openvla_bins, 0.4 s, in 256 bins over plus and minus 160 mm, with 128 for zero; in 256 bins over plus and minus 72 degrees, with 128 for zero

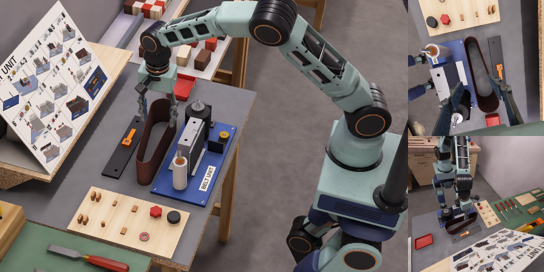R -131 -54 1815, -4 70 71, -97 -20 14, 70. Base. Camera 1400, 3 -71 -71

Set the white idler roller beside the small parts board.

157 153 70 128 131 130 103 128 128 128
